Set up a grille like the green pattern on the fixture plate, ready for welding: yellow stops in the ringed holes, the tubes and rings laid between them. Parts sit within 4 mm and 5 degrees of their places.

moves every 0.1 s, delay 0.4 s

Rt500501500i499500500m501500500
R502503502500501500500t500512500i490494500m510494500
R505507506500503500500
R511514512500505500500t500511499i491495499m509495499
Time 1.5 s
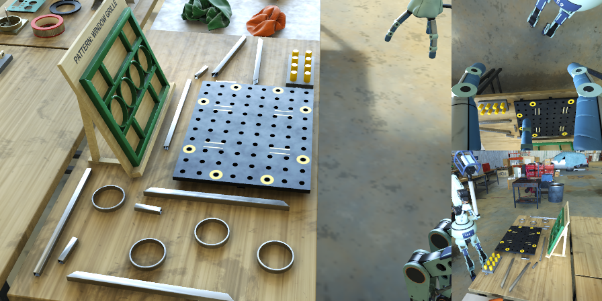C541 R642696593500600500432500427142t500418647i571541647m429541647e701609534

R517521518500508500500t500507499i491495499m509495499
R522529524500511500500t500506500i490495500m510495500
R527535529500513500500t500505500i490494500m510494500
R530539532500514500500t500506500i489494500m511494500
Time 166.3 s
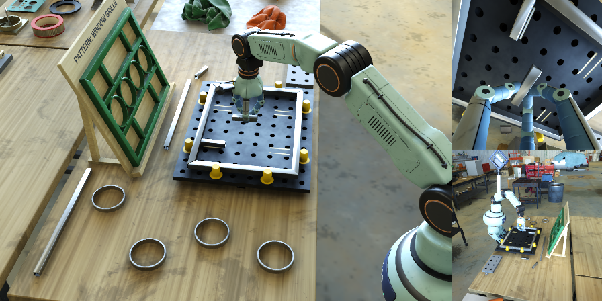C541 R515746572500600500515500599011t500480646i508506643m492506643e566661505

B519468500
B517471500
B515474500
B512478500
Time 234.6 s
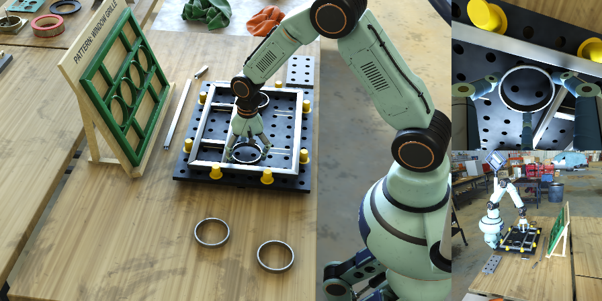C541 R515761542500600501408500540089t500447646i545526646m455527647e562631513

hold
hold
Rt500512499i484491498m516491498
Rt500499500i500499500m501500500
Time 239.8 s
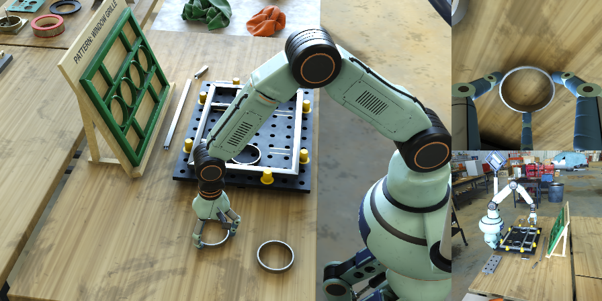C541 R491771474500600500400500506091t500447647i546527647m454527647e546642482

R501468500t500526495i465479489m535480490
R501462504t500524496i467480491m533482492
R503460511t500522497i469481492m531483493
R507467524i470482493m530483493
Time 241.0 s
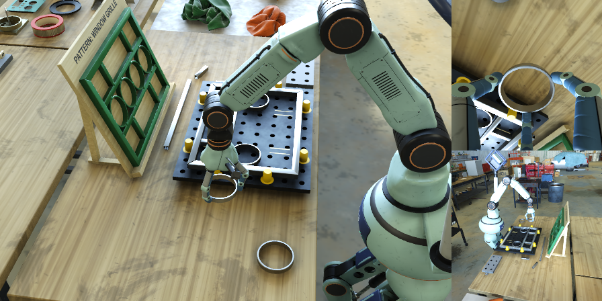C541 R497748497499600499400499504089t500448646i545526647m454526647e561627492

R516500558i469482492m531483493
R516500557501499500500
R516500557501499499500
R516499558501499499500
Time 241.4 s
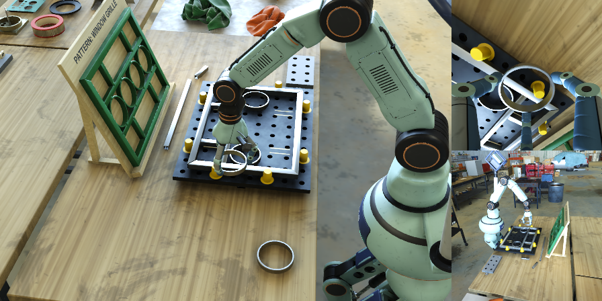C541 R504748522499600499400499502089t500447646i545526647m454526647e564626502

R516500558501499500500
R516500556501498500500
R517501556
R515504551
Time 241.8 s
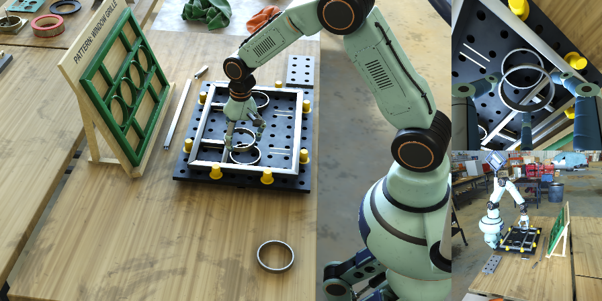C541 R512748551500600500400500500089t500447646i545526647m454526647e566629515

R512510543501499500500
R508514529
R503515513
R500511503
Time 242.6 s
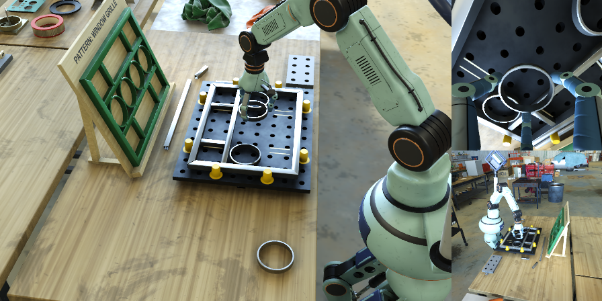C541 R522754586500600500400500497089t500447646i545526647m454526647e566639533

R500502499
R499504499
R499505500
R500505500
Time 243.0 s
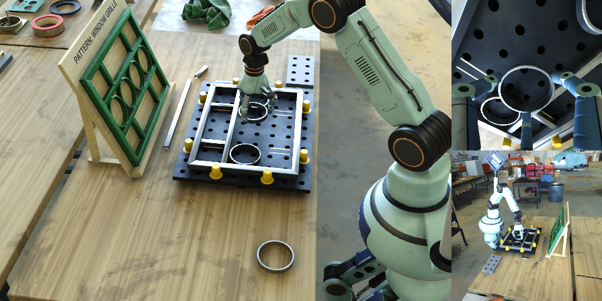C541 R522755586500600501400500497089t500447646i545526647m454526647e566639533

R500505500
R500505500
R500505500
R500505500i470481492
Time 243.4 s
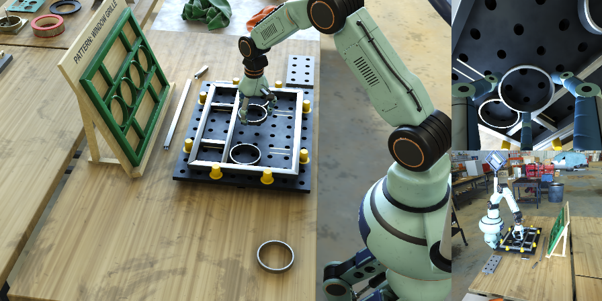C541 R521757586500600501400500497089t500447646i545526647m454526647e565640533

R500505500
R500504500
R499503502
R498502504
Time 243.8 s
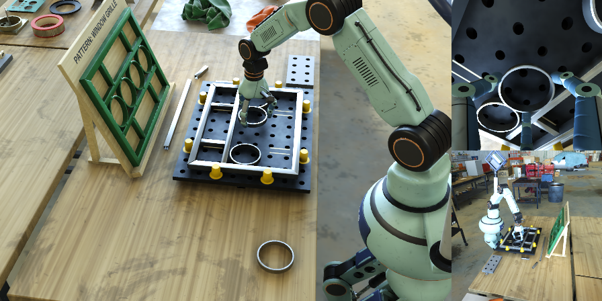C541 R521760586500600501400500497089t500447646i545526647m454526647e564641534

R498501505
R499500504t500524496i469481492
R499500502
hold
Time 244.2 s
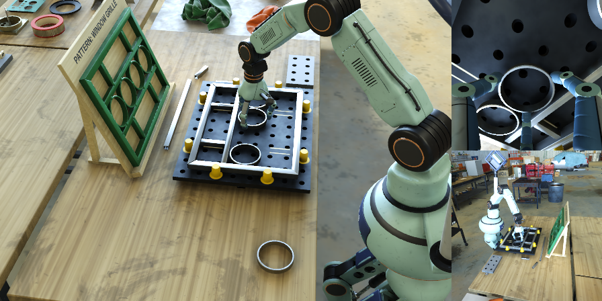C541 R521761586500600501400500497089t500447646i546525647m455526647e564643535

hold
hold
Rt500512499i484490498m516491498
Rt500499500i500500501m500500501
Rt500498500i502501500m498501500
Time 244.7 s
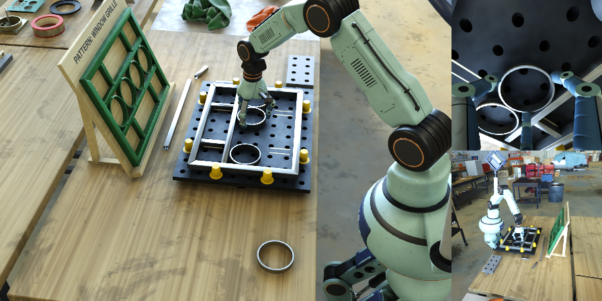C541 R520761587500600500400500497092t500446646i547526647m454526647e563643536

Rt500496500i503502500m497502500
Rt500497500i503502500m497502500
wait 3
R500496500
R500489500m500501499
R500479496500499500500
R501470488499497500500
R502471473499495500500
R504483456500492500500
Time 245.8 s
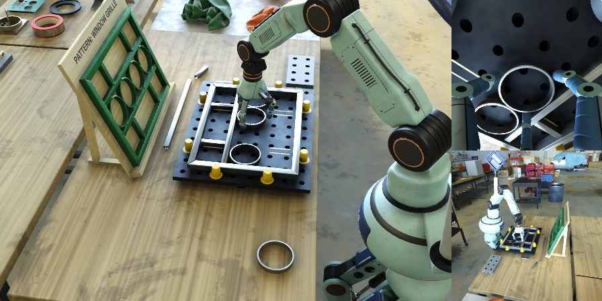C541 R520760587500600501400500497099t500442646i550528647m450528647e564642535

R504493445500490499500
R504497442500489499500
R505499441499489500500
R505500440499488500500
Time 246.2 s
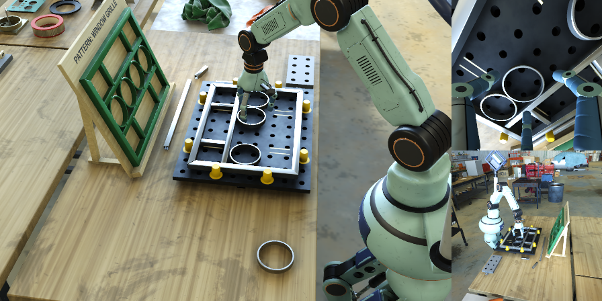C541 R521749579499600500400499491099t500442646i550528647m450529646e568632526

R505500440499488500500
R504500441499489500500
R505500440499489500500
R505500440499489500500
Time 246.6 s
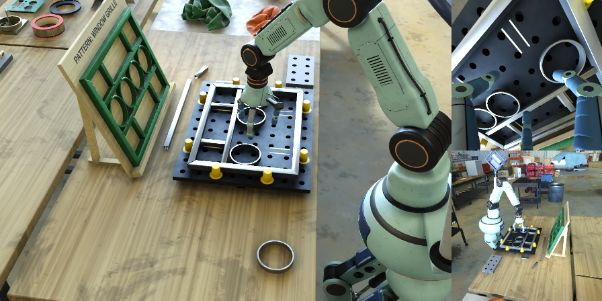C541 R523748554500600501403500475099t500442646i550528647m450529646e572624512

R505499440499489500500
R504499441499489500500
R504500442499489500500
R504500442499489500500
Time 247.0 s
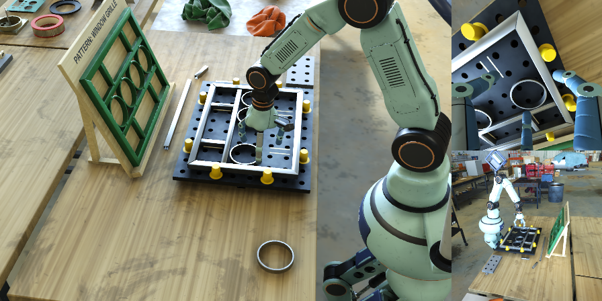C541 R526748527499600501409500458099t500442646i550528647m450529646e577619500

R504500440499488499500
R505500439499488499500
R504500441499489500500
R504500440499489500500
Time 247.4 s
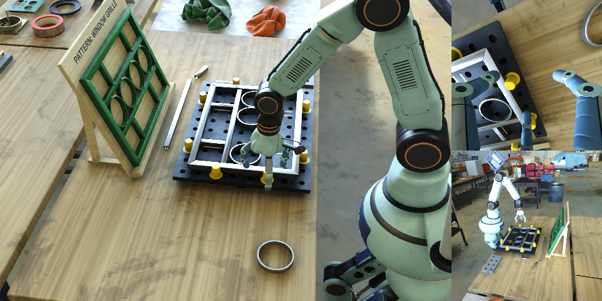C541 R528748505499600501416500446099t500442646i550528647m450529646e580616494

R504504444499489500500
R503512451499491500500
R502521461498493500500
R500528478498496500500
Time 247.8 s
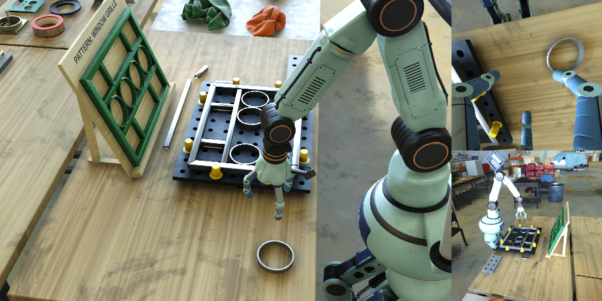C541 R530748479500600501427500432099t500442646i550528647m450529646e581615486

R499529490
R499524497
R500514499500500500500
R501506500
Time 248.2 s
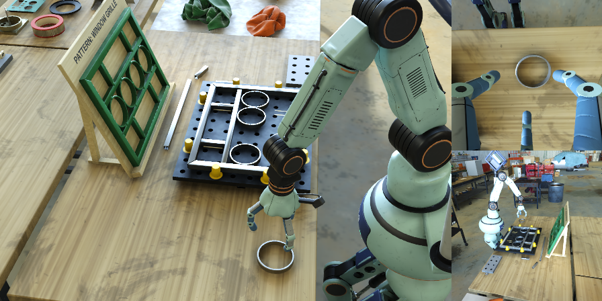C541 R532753458500600500437500422099t500442646i550528647m450529646e576618478

R500501500
hold
hold
R500505500t500496500i504503499m496502500
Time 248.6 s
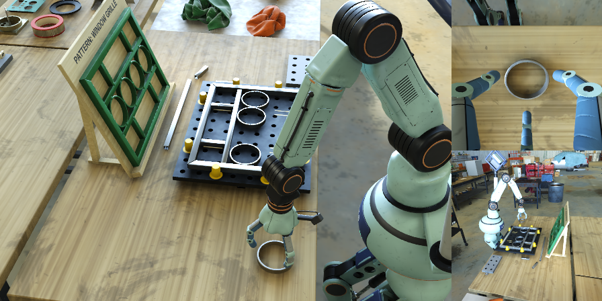C541 R532763455500600500438500421099t500442646i550528647m450529646e568623474

R499511500
R499515500
R499515500i501501500
R500514500t500499500
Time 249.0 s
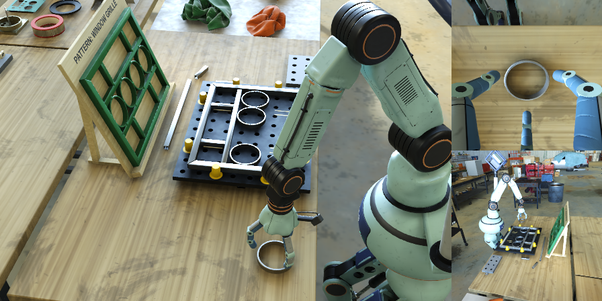C541 R532763455500600500438500421099t500442646i550528647m450529646e568623474

R500511500
R500506500
R500502500
hold
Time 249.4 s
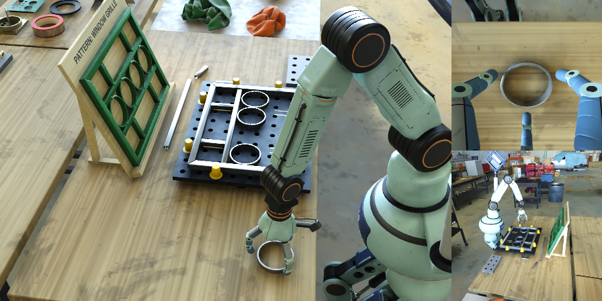C541 R532769455500600500438500421107t500439646i554531646m447531646e563627472

hold
Rt500507500i494497500m505496500
Rt500513500i489494500m511493500
Rm510494500
Rt500506500i490494500m511494500
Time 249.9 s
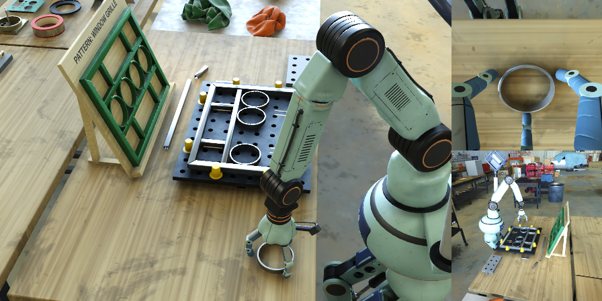C541 R532772455500600500438500421107t500438646i554531646m447531646e561629471

Rt500519498i473484495m526485495
Rt500533493i457475486m542476486
R500499500t500537491i454474483m545475483
R500493500t500535492i456475484m543476484
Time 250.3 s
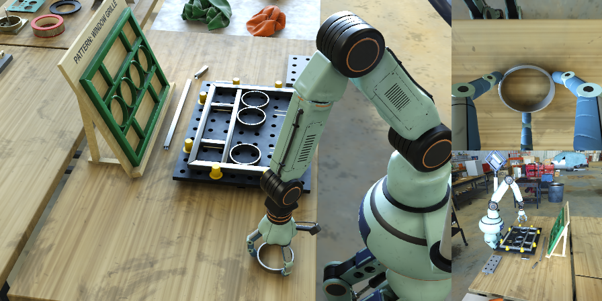C541 R532772455500600500438500421092t500446647i547527646m453527646e561629471

R500485500t500532493i460476486m541478486
R500476500t500529494i463478488m538479488
R500469500t500526495i465479490m535481490
R498465498t500525496i467480491m533481491
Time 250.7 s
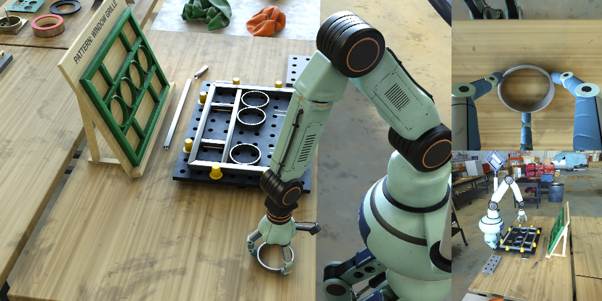C541 R532771455500600500438500421088t500448646i545526647m455525646e561629471

R493464495t500524496i468481492m532482492
R482468487
R473474481i469481492m532483492
R469483479
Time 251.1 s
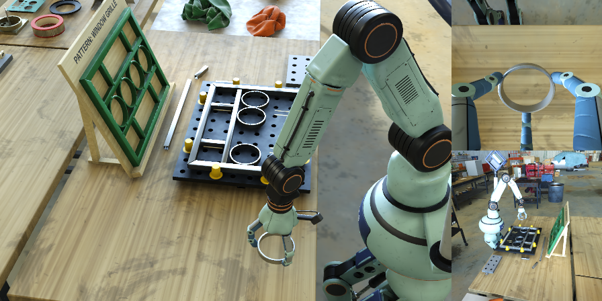C541 R532760455500600500438499421089t500448646i545526647m455526646e568623474

R470491479t500523496m531483492
R478497484
R486498490
R493498495
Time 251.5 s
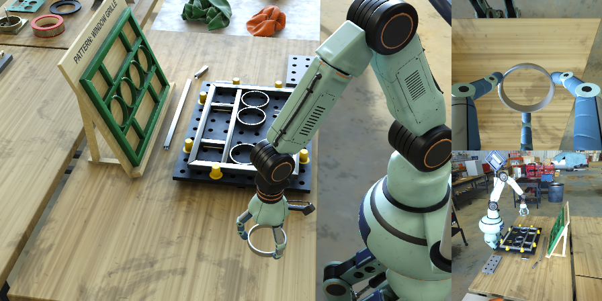C541 R523747449500600500438500421089t500448646i545526647m455526646e575619476

hold
R500500500
hold
hold
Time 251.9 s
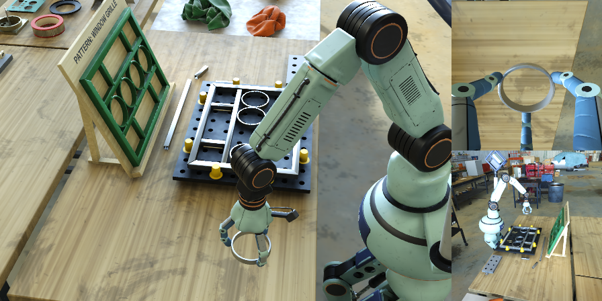C541 R515745443500600500438500421089t500447646i546526647m455526646e570622472

B500499500
B500496500
B500493500
B501491500
B501488500
B501485500
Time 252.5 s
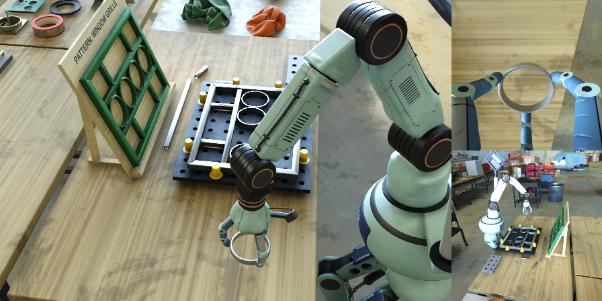C541 R515745443500600500438500421089t500447646i546526647m455526646e570622472

B501482500
B501480500
B501478500
B502476500
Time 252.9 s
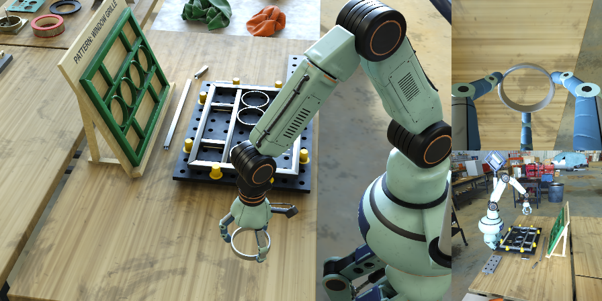C541 R515745446500600500438500421089t500447646i546526647m455526646e570622476

B502474500
B502471500
B502469500
B502468500
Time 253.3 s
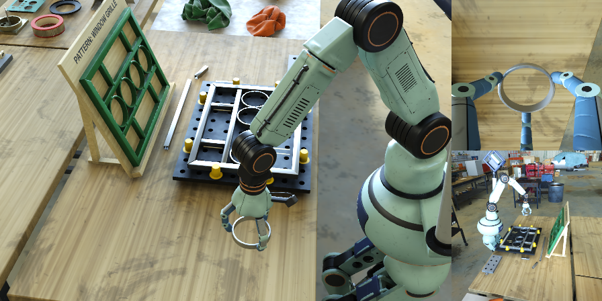C541 R516745456500600500438500421089t500447646i546526647m455526646e571622487

B502467500
B502465500
Ri470481493m531483493 B502464501
B502462501
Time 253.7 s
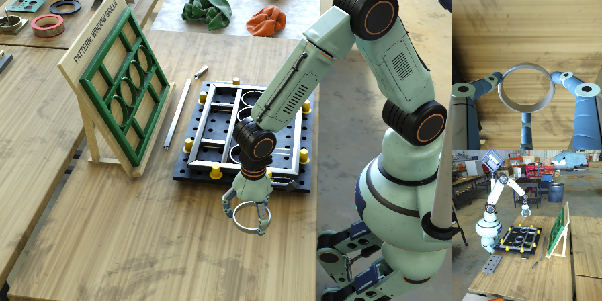C541 R517745469500600500438500421089t500447646i546526647m455526646e572622500

B502461500
B502461500
B503460500
B503460500
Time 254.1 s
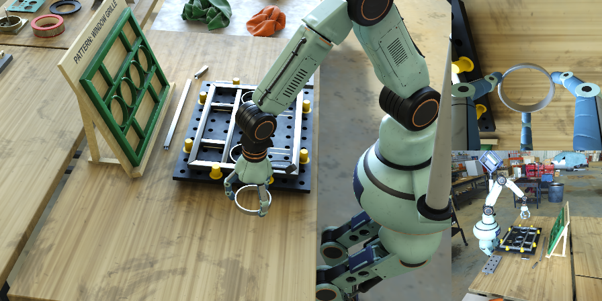C541 R518745484500600500438500421089t500447646i546526647m455526646e573622516

B502461500
B502460500
B502461500
B503462500
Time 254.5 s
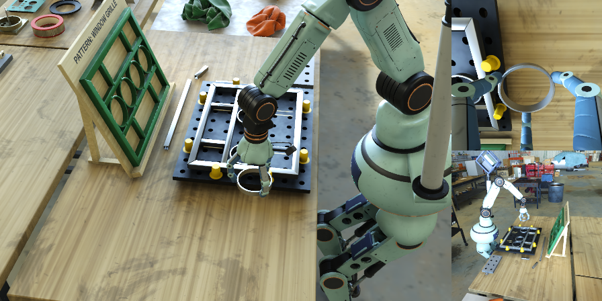C541 R520745499500600500438500421089t500447646i546526647m455526646e575622529

B503462500
B502462500
B502464500
B502465500
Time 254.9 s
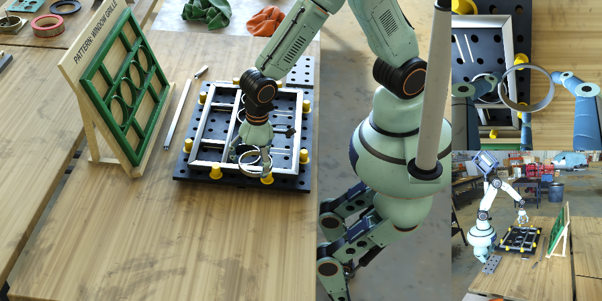C541 R521745517500600500438500421089t500447646i546526647m455526646e576622546

B502467500
B502468500
B502469500
B502472501
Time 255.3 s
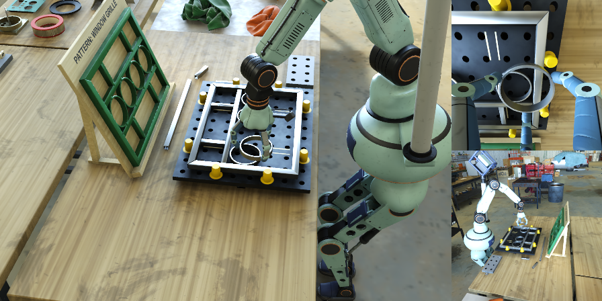C541 R523745535500600500438499421089t500447646i546526647m455526646e578622567

B502474501
B501476500
Rt500524497i469481492m531482493 B501478500
B501481500
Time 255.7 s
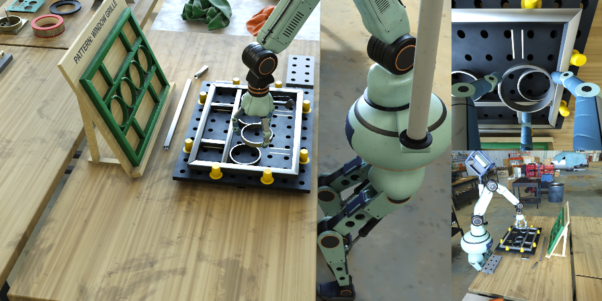C541 R523745547500600500438500421089t500447646i546526647m455526646e578622577

B501483500
B501486500
Rt500526496i468480491m532482492 B501489500
Ri467480491m533481491 B501491500
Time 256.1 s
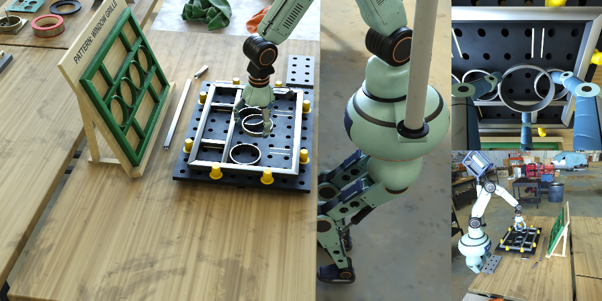C541 R525745559500600500438499421089t500447646i546526647m455525646e580622589

B500494500
B500497500
hold
hold
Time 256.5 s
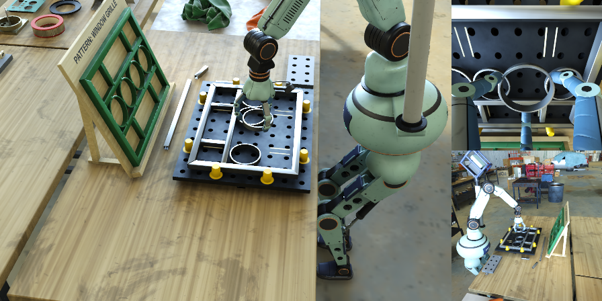C541 R525745565500600500438500421089t500447647i546525647m455525647e580622595

hold
hold
R500504497
R500509494
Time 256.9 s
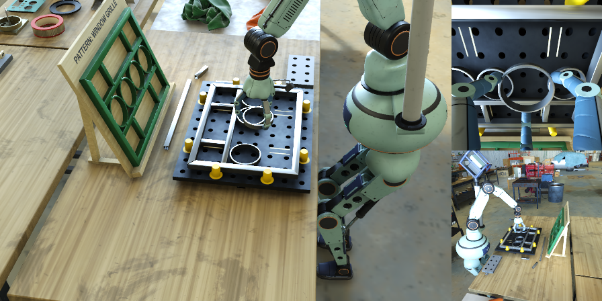C541 R525745566500600500438500421089t500447647i546525647m455525647e580622596

R500516493
R500520495
R501518497
R500512499
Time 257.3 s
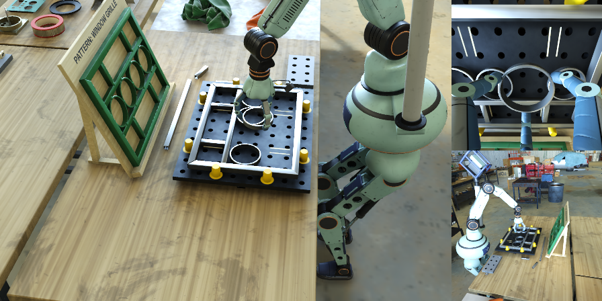C541 R525746565500600500438500421089t500447647i546525647m455525647e579623595

R500505500
hold
hold
R500501500
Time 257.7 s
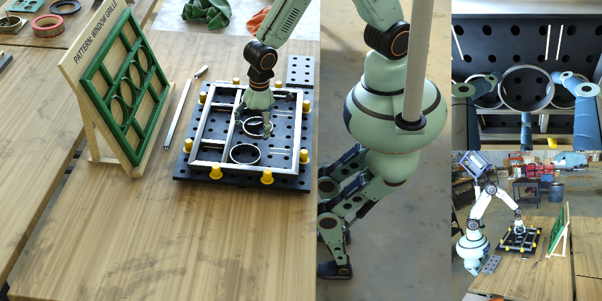C541 R525754563500600500438500421089t500447647i546525647m455525647e575626592

R500503500
R499505500
R500505500
R500505500
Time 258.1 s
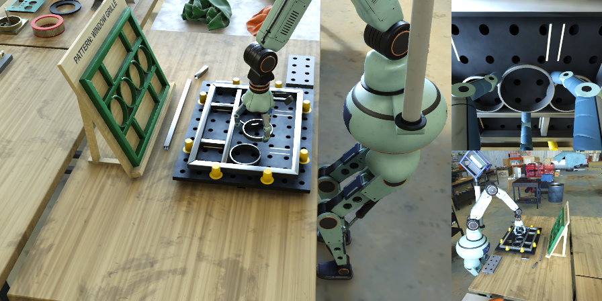C541 R525755563500600500438500421089t500447647i546525647m455525647e574627592

R500505500
R500505500
R500505500
R500505500
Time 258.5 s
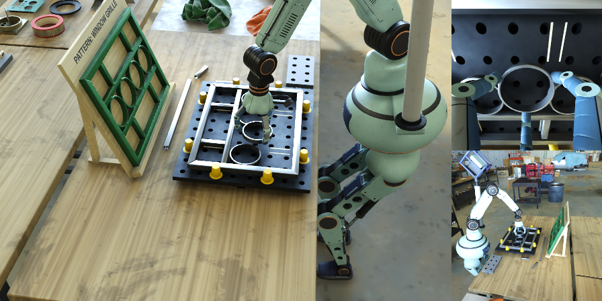C541 R525757563500600500438500421089t500447647i546525647m455525647e573628591

R500505500
R499504500
R497503499
R495501499
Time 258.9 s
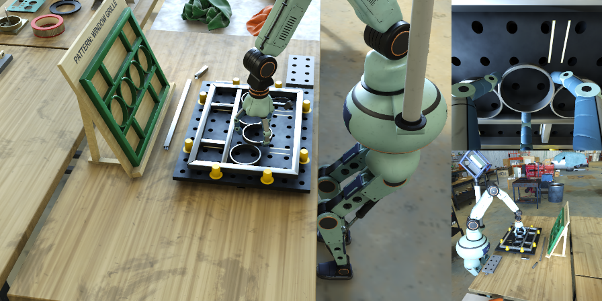C541 R525760563500600500438500421089t500447647i546525647m455525647e571629590

R495500499
R497500499
hold
hold
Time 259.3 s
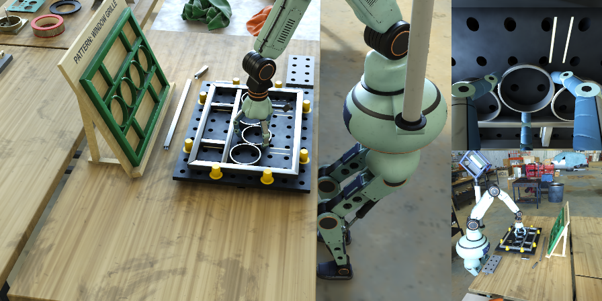C541 R524761563500600500438500421089t500447647i546525647m455525647e570631590

R500501500t500520498i475484495m525485495
Rt500507500i491494500m509495500
Rt500499500i501500500m499501500
Rt500497500i503502500m497502500
Rt500496500i504502500m497502500
hold
Ri501501500m498501500
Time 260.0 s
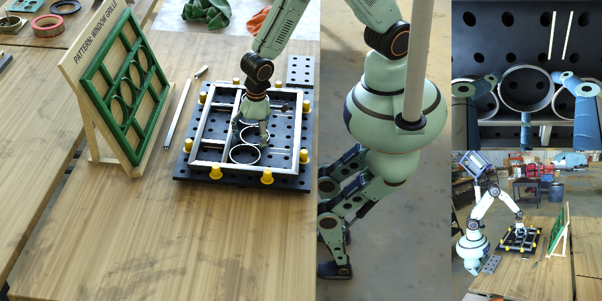C541 R523762562500600500438500421091t500446647i547526647m454525647e570631590

Rm498501500
R500498500i500501500m499501500
R500493500m499501500
R500487500m500501500
R500485500
R500487500
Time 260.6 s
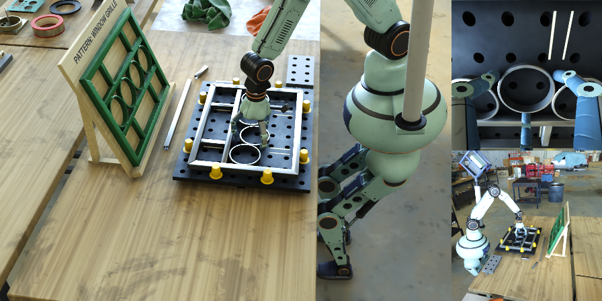C541 R523762562500600500438500421099t500442647i550528647m451527647e569631590

R500492500
hold
hold
hold
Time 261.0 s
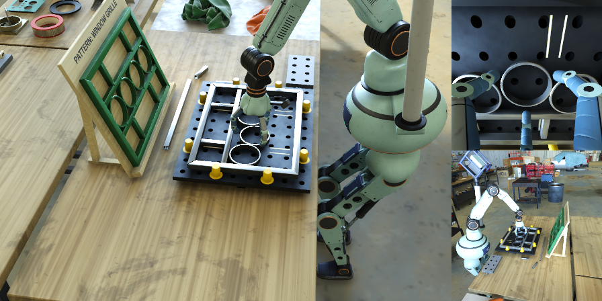C541 R523757562500600500438499421099t500442647i550528647m450528647e572629591

R499493500t500512500i490495500m510494500
R497485502501502500500
R489483508501506500500t500511500i490494500m510494500
R479486516500510500500t500508500i490494500m510494500
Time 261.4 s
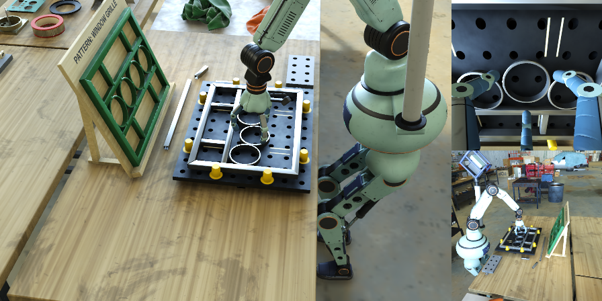C541 R523755562500600500438500421099t500442647i550528647m450529647e573628591

R468492523500514500500t500511500i490494500m511494500
R461498528500517500500t500512500i489494500m511494500
R456501532500520500500t500512500i489494500m510494500
R452500535500522501500t500505499i493496498m506497498
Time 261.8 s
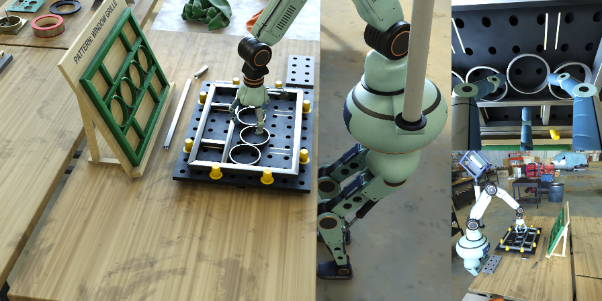C541 R520749565500600500434500425077t500454647i540523647m460523647e575626593

R452500535500522501500t500516495i480488492m520489492
R451500536501523501500t500505499i494496498m506497498
R451500536501523500500t500513496i485491494m515491494
R452500535500523501500t500495503i508505504m492504504
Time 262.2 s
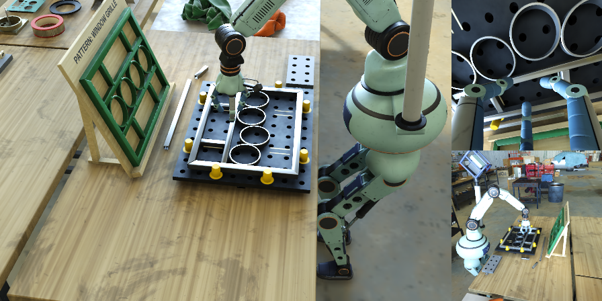C541 R499748579500600500414500449047t500468647i527516647m473515647e565633599

R452500535500522501500
R454501533501521501500
R459509529501519501500
R468517523500515501500t500499500
